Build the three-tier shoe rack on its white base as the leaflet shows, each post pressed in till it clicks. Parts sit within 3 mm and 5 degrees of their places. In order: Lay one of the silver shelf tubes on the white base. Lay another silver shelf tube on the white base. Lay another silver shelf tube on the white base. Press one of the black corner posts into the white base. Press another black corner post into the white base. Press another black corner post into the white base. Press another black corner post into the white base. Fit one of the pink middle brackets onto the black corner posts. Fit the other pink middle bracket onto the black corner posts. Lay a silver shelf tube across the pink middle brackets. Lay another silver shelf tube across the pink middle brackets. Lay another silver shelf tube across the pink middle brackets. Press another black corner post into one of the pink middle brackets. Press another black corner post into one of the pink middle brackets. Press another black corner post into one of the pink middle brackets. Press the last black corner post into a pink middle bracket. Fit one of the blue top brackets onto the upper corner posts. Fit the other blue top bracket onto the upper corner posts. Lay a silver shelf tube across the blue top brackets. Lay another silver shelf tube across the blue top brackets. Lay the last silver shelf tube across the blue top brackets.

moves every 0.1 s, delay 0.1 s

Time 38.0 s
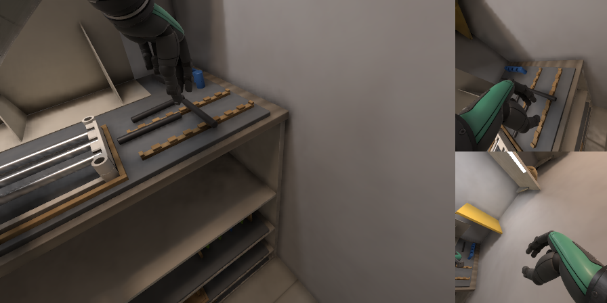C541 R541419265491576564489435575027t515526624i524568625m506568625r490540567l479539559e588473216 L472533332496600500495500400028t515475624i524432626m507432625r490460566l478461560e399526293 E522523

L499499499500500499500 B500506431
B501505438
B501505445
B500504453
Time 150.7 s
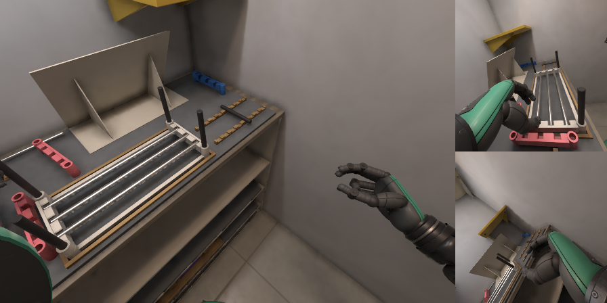C547 R555586313405500530530500595028t515526624i524568626m506568626r490540566l479540559e622551206 L381579297547588513468530410035t515478625i524428625m506428626r490460566l479461559e397581215 E514543

L450530500504499509500e488492508
L456527508501501512500
L465523516498502515500
L485511525495504518500
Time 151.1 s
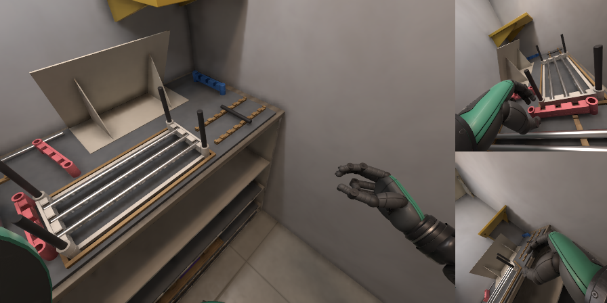C547 R555586313405500530530500595028t515526624i524568626m506568626r490540566l479540559e622551207 L359592298534592517464530411035t515478625i524428625m506428626r490460566l479461559e393579218 E514543

L504501530492505519500
L517496532490506518500
L520500530491506517500
L515512521494505514500
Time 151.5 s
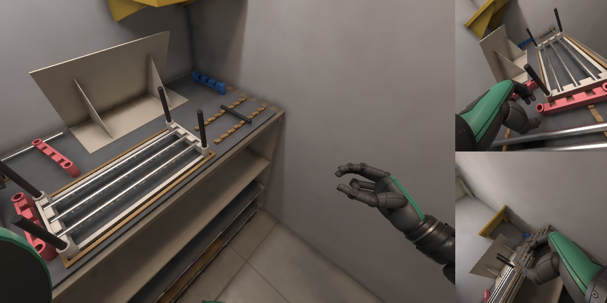C547 R555586313405500530530500595028t515526624i524568626m506568626r490540566l479540559e622551206 L359594307514599506454512412035t515478625i524428625m506428626r490460566l479461559e387574224 E514543

L508523511498503510500
L502519503
hold
L500500500
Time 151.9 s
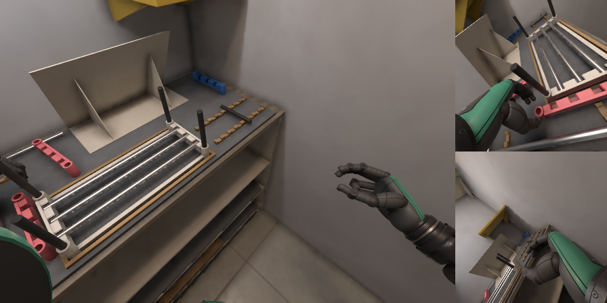C547 R555586313405500530530500595028t515526624i524568626m506568626r490540566l479540559e622551206 L362601313500600499449500414035t515478625i524428625m506428626r490460566l479461559e386573225 E514543

hold
hold
L500509500
L500518500
L500523500
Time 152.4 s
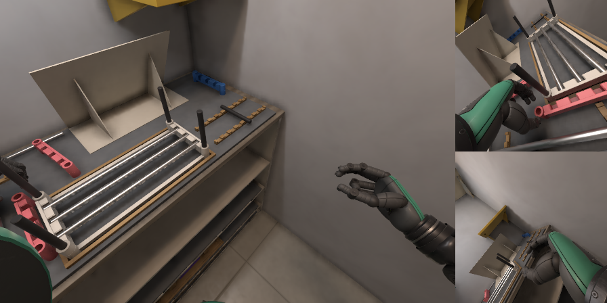C547 R555586313405500530530500595028t515526624i524568626m506568626r490540566l479540559e622551206 L362602313500600500449500414035t515478625i524428625m506428626r490460566l479461559e386573225 E514543

L500520500
L500512500
hold
hold
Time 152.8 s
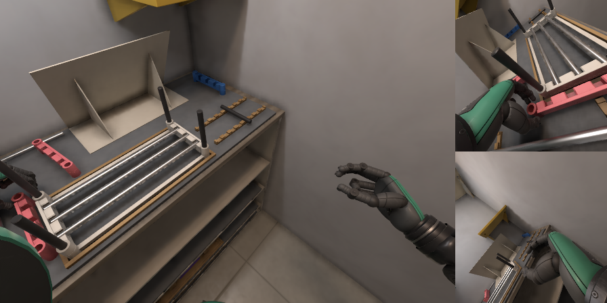C547 R555586313405500530530500595028t515526624i524568626m506568626r490540566l479540559e622551206 L362610313500600500449500414035t515478625i524428625m506428626r490460566l479461559e388575224 E514543

hold
L500500500
Lt500493500i500504500m500506500
hold
Lt500493500i500504501m500506500
Lt500495499i500504500m500506499
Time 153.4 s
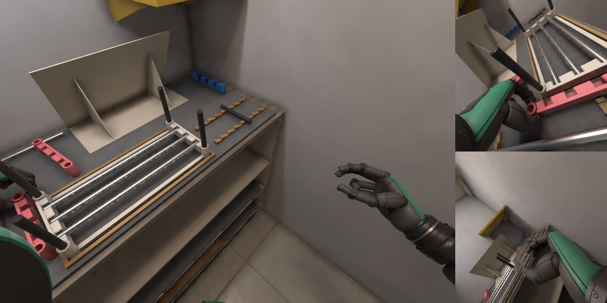C547 R555586313405500530530500595028t515526624i524568626m506568626r490540566l479540559e622551206 L362610313500600500449500414026t515473625i524431625m506433626r490460566l479461559e388575224 E514543

Lt500495500i500505500m500506500
Lt500501500i500506500m500501500
Li500506500
Lt500494498i500501499m500504498
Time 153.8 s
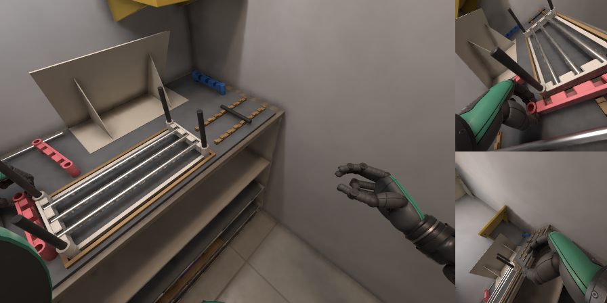C547 R555586313405500530530500595028t515526624i524568626m506568626r490540566l479540559e622551206 L362610313500600500449500414021t515471625i524436626m506436626r490460566l479461559e388575224 E514543

Lt501487497i499502499m500506498r500500498l500500498
Lt501489498i499501499m500504499r500500497
Li499503499m500505499l501500497
Li499504499m499506498r500500497
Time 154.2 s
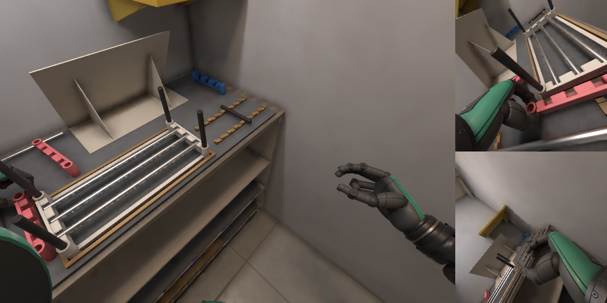C547 R555586313405500530530500595028t515526624i524568626m506568626r490540566l479540559e622551206 L362610313500600500449500414019t515470625i524436626m507436626r490460565l479461558e388575224 E514543

Lr500500497l501499498
Lt501490498r500500497l500500498
Lt501490497r500500497l500500498
L500500501r500500497l500500498
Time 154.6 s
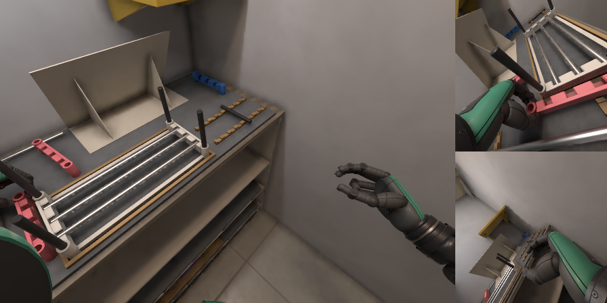C547 R555586313405500530530500595028t515526624i524568626m506568626r490540566l479540559e622551206 L362610313500600500449500414019t515470625i524436626m506437626r491460561l479461555e388575224 E514543

L497500504
L493499507r499499498l500499498e494494507
L488499511
L485500514
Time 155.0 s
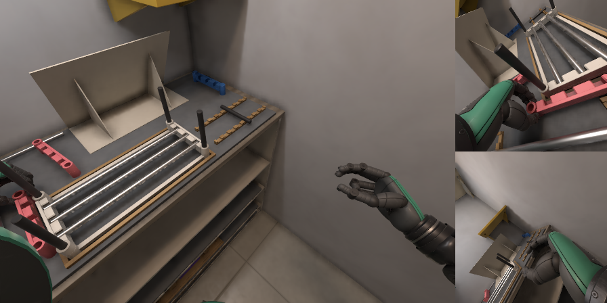C547 R555586313405500530530500595028t515526624i524568626m506568626r490540566l479540559e621551206 L360610315500600500449500414019t515470624i524436626m506437626r490459558l479460552e387575226 E514543

L484500515t500491498r500499499l500499499
L483499516
L483499515t500490497i500505498r500499499l500499499
L484499515r500499499
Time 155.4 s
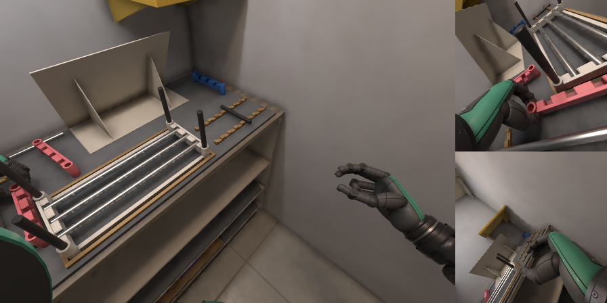C547 R555586313405500530530500595028t515526624i524568626m506568626r490540566l479540559e622552206 L353610321501600500449500414019t515470625i524436626m506437626r490458557l478459551e383572233 E514543

L487499512t500489497
L490499510r500499499
hold
L498499502
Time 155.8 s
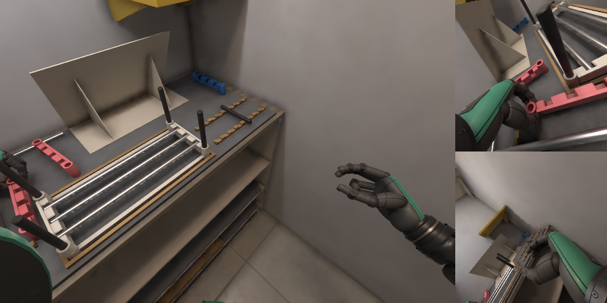C547 R555586313405500530530500595028t515526624i524568626m506568626r490540566l479540559e622552206 L348610326501600500449500414018t514470624i524437625m506437626r490457556l478458551e381568240 E514543

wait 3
Lt501495499i499502500m500503499
Lt501500500i500500501m500501500
Lt500501500i500499500m500499500
Lt500501500i500498500m500498500
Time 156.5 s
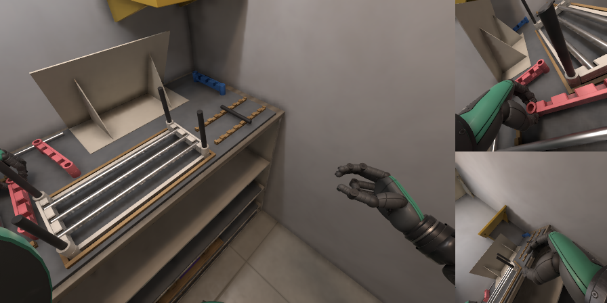C547 R555586313405500530530500595028t515526624i524568626m506568626r490540566l479540559e622551206 L348610326500600500449500414020t514471625i524436626m506437626r490457556l478458551e381568240 E514543

Lt500502500m500497500
Lt500502500i500497500m500497500
Lt500506500i500494500m500494500r500501504l500501503
Li500495500r500501503
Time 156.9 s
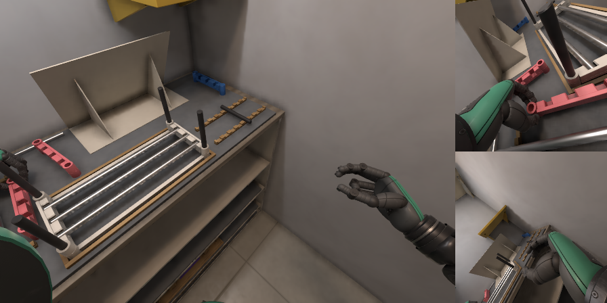C547 R555586313405500530530500595028t515526624i524568626m506568626r490540566l479540559e622551206 L348610326500600500449500414025t514473625i524434626m506433626r490457556l478458551e381568240 E514543

Lr500502506l501502506
Lr500501504l500501503
L500500500t501500500m501500499
Lr500500502l500500502
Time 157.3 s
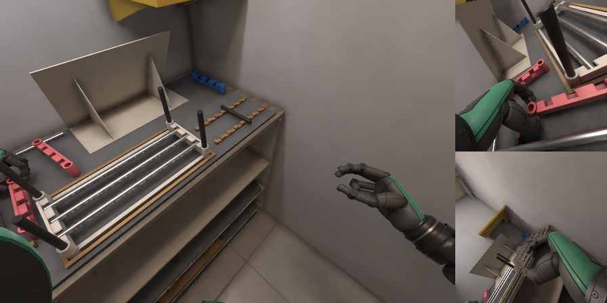C547 R555586313405500530530500595028t515526624i524568626m506568626r490540566l479540559e622552206 L348610326500600500449500414034t514478625i524429626m506429626r490459561l478460556e381568240 E514543

Lr500500502
Li499500500r500500502
L500491500500501500500r500500502l501500502
L500476500500501501500
L506472495502504503500
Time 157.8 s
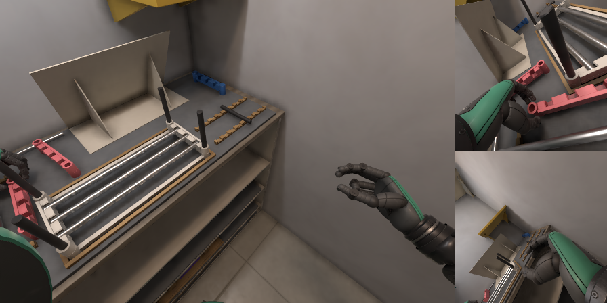C547 R555586313405500530530500595028t515526624i524568626m506568626r490540566l479540559e622551206 L348608326500600500448500414034t515478625i523429626m507429625r490459565l479460559e381568240 E514543

L515481485506508507500
L522490476508512509500
L525491472509513510500
L523496476508512509500e515513467
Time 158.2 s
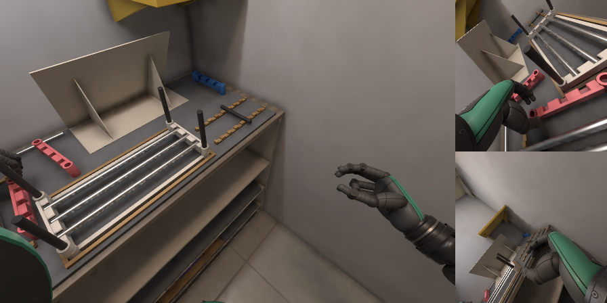C547 R555586313405500530530500595028t515526624i524568626m506568626r490540566l479540559e622551206 L353601321492599507440501420034t515478625i523429626m507429625r490459566l479460559e383570233 E514543

L516506483506510507500
L509510491504507504500
hold
L501502499
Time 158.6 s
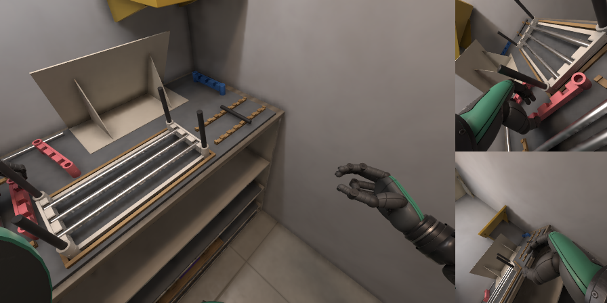C547 R555586313405500530530500595028t515526624i524568626m506568626r490540566l479540559e621552207 L360601315483597518429500429034t515478625i523429626m507429625r490459566l479460559e388575223 E514543

hold
hold
L500506499
L500513499
L500518499
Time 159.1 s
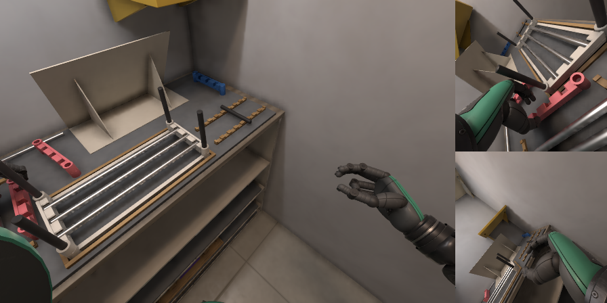C547 R555586313405500530530500595028t515526624i524568626m506568626r490540566l479540559e621551206 L360602314483597518429501429034t515478625i523429626m507429625r490459566l479460559e389576222 E514543

L500518500
L500516500
L500514500
L500508500
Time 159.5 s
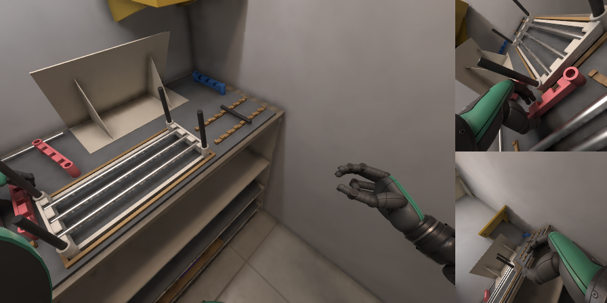C547 R555586313405500530530500595028t515526624i524568626m506568626r490540566l479540559e622551206 L360610314483597518429501429034t515478625i523429626m507429625r490459566l479460559e391577222 E514543

hold
hold
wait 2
Lt500494500i500506500m500505500
hold
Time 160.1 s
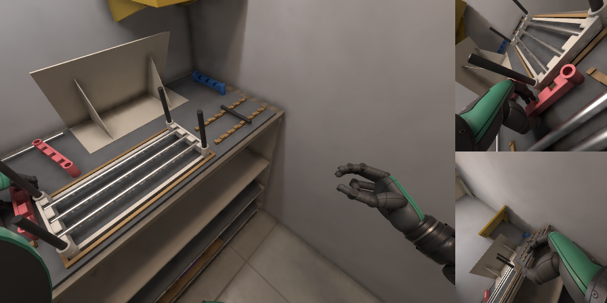C547 R555586313405500530530500595028t515526624i524568626m506568626r490540566l479540559e622551206 L360612314483597518429501429034t515477625i523429626m507429625r490459566l479460559e391578222 E514543

Lt500495500i500506500m500505500
Lt500495500i500506500m500505500
Lt500496500i500506500m500505500
Lt500501500i500501499m500505500
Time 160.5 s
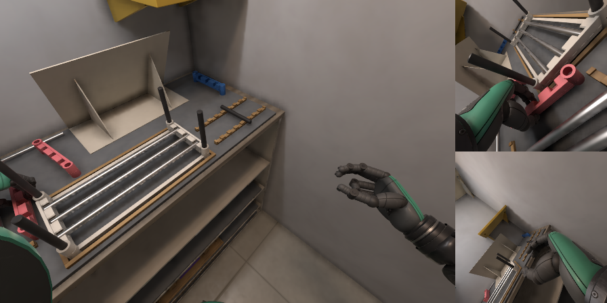C547 R555586313405500530530500595028t515526624i524568626m506568626r490540566l479540559e622552206 L360612314483597518429501429021t515472625i523435626m507435625r490459566l479460559e391578222 E514543

Lt500493498i500504498m499502499
Lt501485496i499507498m499503498r500500497l500500498
Lt502480494i499509498m499506497
Lr500500497l501500497
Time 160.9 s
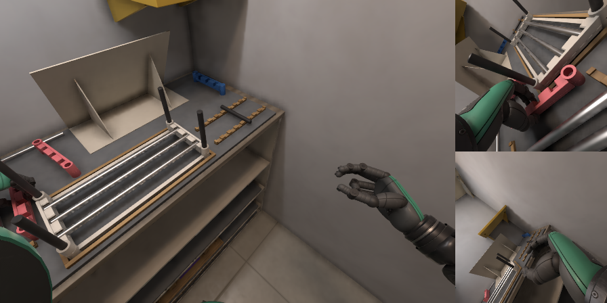C547 R555586313405500530530500595028t515526624i524568626m506568626r490540566l479540559e622551206 L360612314483597518429501429019t515471625i524437626m506437625r490459564l479460558e391578222 E514543

Li499510497m500508497r500500497
Ll501500498
Lr500500497l500500498
hold
Li498510497r500499497l500500498
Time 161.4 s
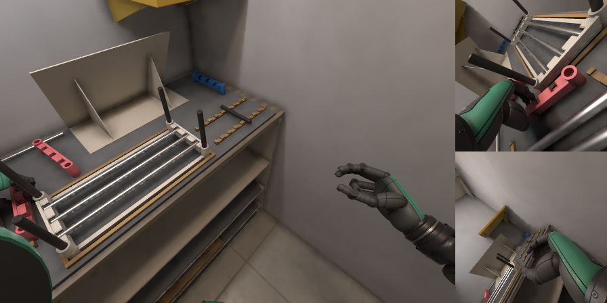C547 R555586313405500530530500595028t515526624i524568626m506568626r490540566l479540559e622552206 L360612314483597518429501429018t515470624i524438626m506437625r490460560l479460555e391578222 E514543

L500498500
L500485500r499499498l500499498
L499472498500500501500
L494465487501500503500
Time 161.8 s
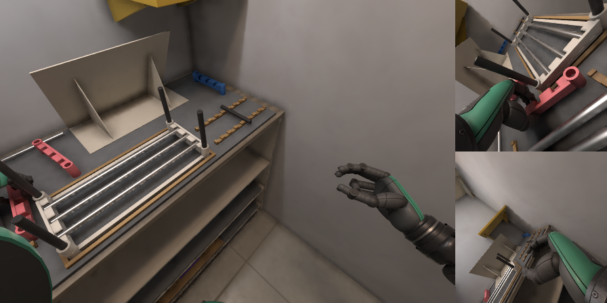C547 R555586313405500530530500595028t515526624i524568626m506568626r490540566l479540559e622551206 L360608314483597518429501429018t515470624i524438626m506437625r490459557l479460552e391577222 E514543

L489468473502500505500r500499499l500499499
L490473461503498506500
L496475457503497507500
L511471464501494507500
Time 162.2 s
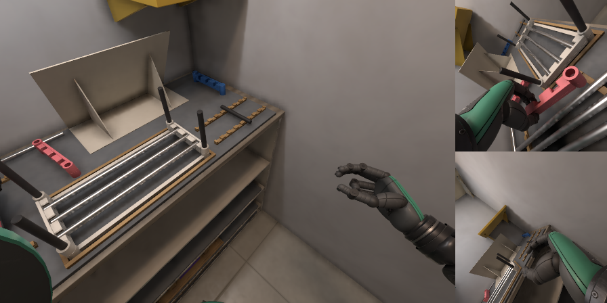C547 R555586313405500530530500595028t515526624i524568626m506568626r490540566l479540559e622551206 L356596302476595521430498428018t515470624i524438626m506437625r490458556l478458551e392576216 E514543

L525464475499493505500
L535460485498492503500
L538459492497493501500
L538460501498496498500e488489503
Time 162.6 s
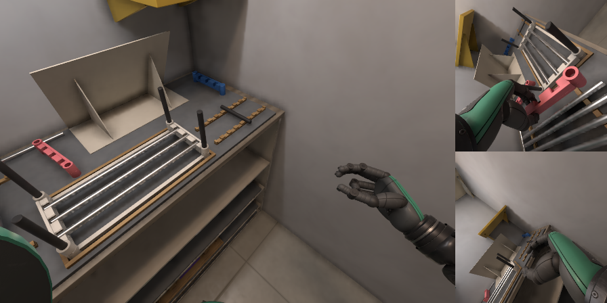C547 R555586313405500530530500595028t515526624i524568626m506568626r490540566l479540559e621552206 L366581293467593517438492422018t515470624i524438626m506437625r490458556l478458551e398576206 E514543

L537460509498500495500
L535462518499503492500
L532467524499505490500
L524484521499505492500
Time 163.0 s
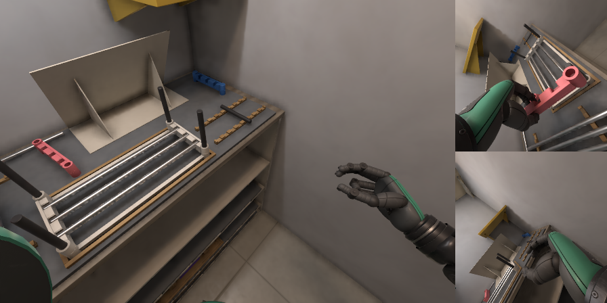C547 R555586313405500530530500595028t515526624i524568626m506568626r490540566l479540559e622551207 L380567296472595515438494422018t515470624i524438626m506437625r490458556l478458551e391571211 E514543

L515500514500503494500
L507505507
Lt503482495r500499499
hold
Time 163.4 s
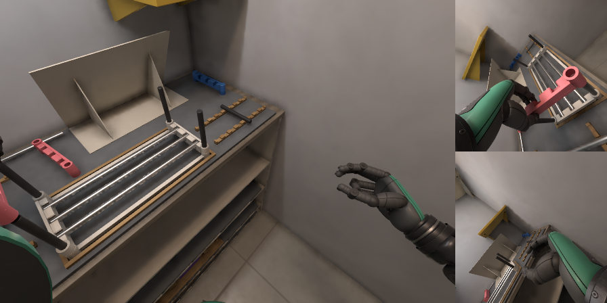C547 R555586313405500530530500595028t515526624i524568626m506568626r490540566l479540559e622551206 L387564303481597516434500425018t515470624i524438626m506437625r490458556l478458551e387569216 E514543

hold
L500503501499500497500
L499507501497499495500
L499507500498499496500
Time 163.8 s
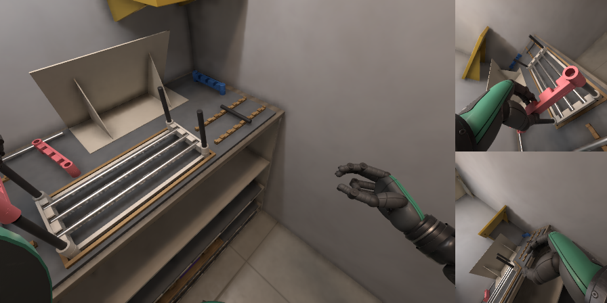C547 R555586313405500530530500595028t515526624i524568626m506568626r490540566l479540559e622551206 L387565303484597516434501425018t515470625i524437626m506437625r490457555l478458551e387569216 E514543

L500505500
L500504500
L500504500
L500504500
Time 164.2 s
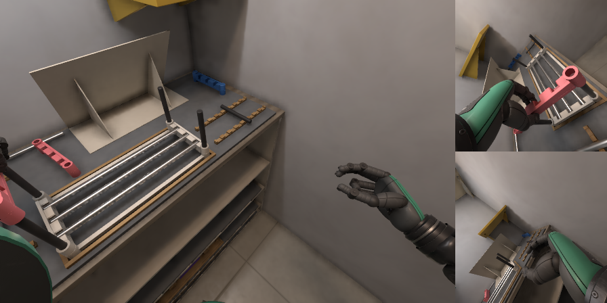C547 R555586313405500530530500595028t515526624i524568626m506568626r490540566l479540559e622551206 L387567303486598514435502424018t515470625i524437626m506437625r490457555l478458551e387570216 E514543

L500504500
hold
hold
hold
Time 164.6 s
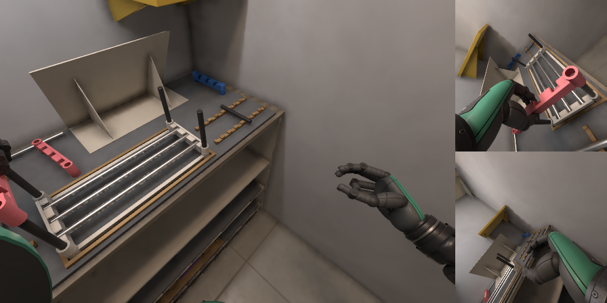C547 R555586313405500530530500595028t515526624i524568626m506568626r490540566l479540559e622551206 L387569303486598514435502424018t515470625i524437626m506437625r490457555l478458551e388571215 E514543

L501502500
L501505499
L500508499
L500508500
L500507500
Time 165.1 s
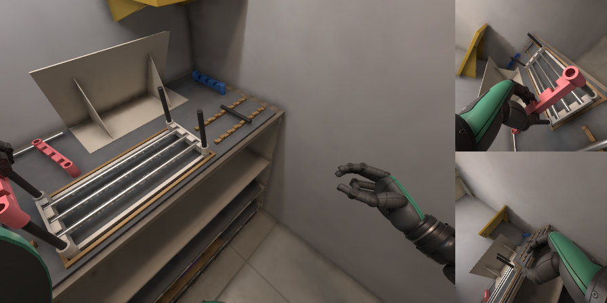C547 R555586313405500530530500595028t515526624i524568626m506568626r490540566l479540559e622551206 L387571303486598514435502424018t515470625i524437626m506437625r490457555l478458551e389572214 E514543

L500504500
L500502500
hold
hold
Lt502491498i499506499m500504499
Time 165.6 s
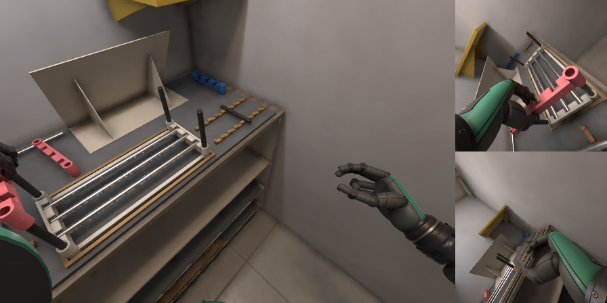C547 R555586313405500530530500595028t515526624i524568626m506568626r490540566l479540559e622551206 L387573303486598514435502424019t515471625i524437626m507437625r490457555l478458551e390572214 E514543

Lt501500500i500501500m500501500
Lt500501500i500499500m500499500
Lt500501500i500498500m500498500
Lt500501500i500497500m500497500
Lt500502500i500497500m500497500
Lt500506500i500493500m500493500r500502504l500501501
Lm500495500r500501503l501502505
Lt500503499i499496499r500502507l500501504
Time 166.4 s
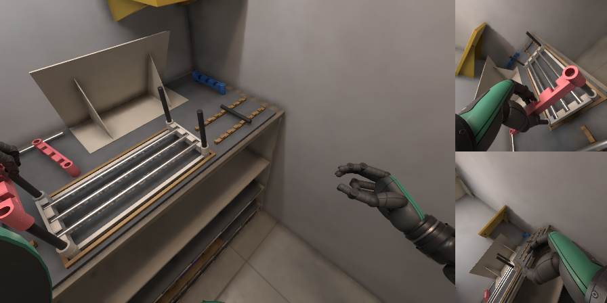C547 R555586313405500530530500595028t515526624i524568626m506568626r490540566l479540559e622551206 L387573303486598514435502424026t515474625i524433626m507433625r490457556l478458551e390572214 E514543

Lr500500504l500501502
Lr500500502l500500502
Lr500500502
hold
Lr500500502l500500502
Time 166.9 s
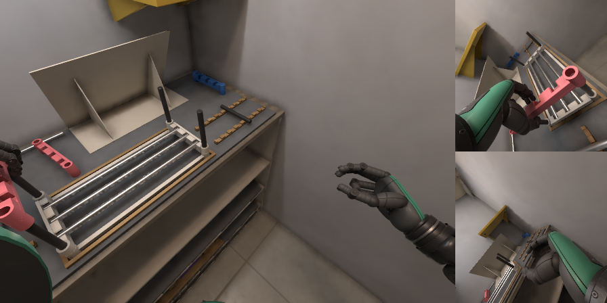C547 R555586313405500530530500595028t515526624i524568626m506568626r490540566l479540559e622551206 L387573303486598514435502424035t515478624i523428625m507429625r490459563l478460557e390572214 E514543

L501493499r500500502
L502482498
L503474497l501500501
L503474498r500501501e489489508
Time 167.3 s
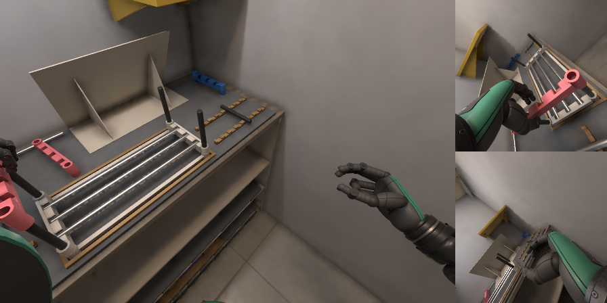C547 R555586313405500530530500595028t515526624i524568626m506568626r490540566l479540559e622551206 L388568303486598514435502424035t515478624i523428625m507429625r490459565l478460558e389571215 E514543

L512480502502498498500
L528488511506494494500l500501501
L536499517509491490500
L531510520510492488500
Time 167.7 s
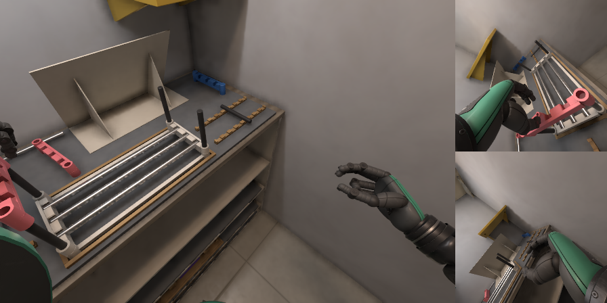C547 R555586313405500530530500595028t515526624i524568626m506568626r490540566l479540559e622551206 L395561305490598519439509421035t515478624i523428625m507429625r490460566l479461560e387570217 E514543

L520520522508494486500i500501500
L510527526505496485500
L503531530502496486500
L500532534499496487500
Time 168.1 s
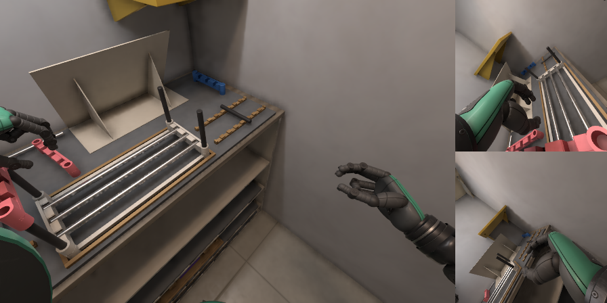C547 R555586313405500530530500595028t515526624i524568626m506568626r490540566l479540559e621551206 L403568314504596527448525418034t515478624i523429625m507429625r490460566l478461560e392577216 E514543

L496532537496496489500
L492531540493497492500
L486530540490498496500
L480529538487501499500
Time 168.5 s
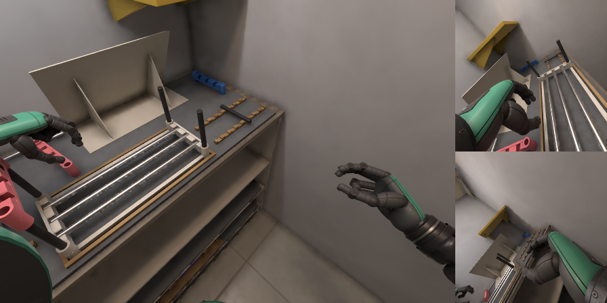C547 R555586313405500530530500595028t515526624i524568626m506568626r490540566l479540559e622551206 L401582330519596522457528414034t515478624i523429625m507429625r490460566l478461560e390578223 E514543

L472527532486503501500e476473540
L464525525485504502500
L459523519486505503500
L457522515487506503500
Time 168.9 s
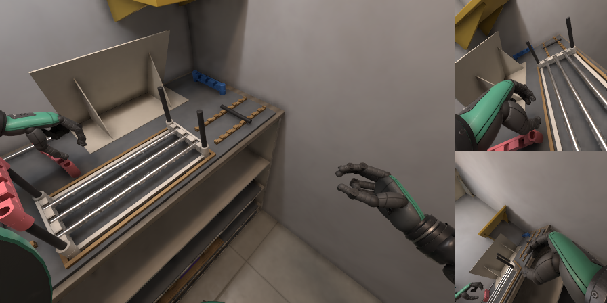C547 R555586313405500530530500595028t515526624i524568626m506568626r490540566l479540559e622551206 L389593341519598501453510412034t515478624i523429625m507429625r490460566l478461560e381568239 E514543

L465519510491504502500
L481516504495502501500
L495512500
hold
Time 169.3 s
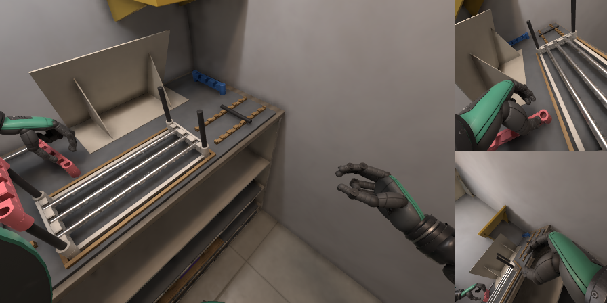C547 R555586313405500530530500595028t515526624i524568626m506568626r490540566l479540559e622551206 L378600344518598489449500414034t515478624i523429625m507429625r490460566l478461560e377560250 E514543

L501501500
hold
hold
L492502503
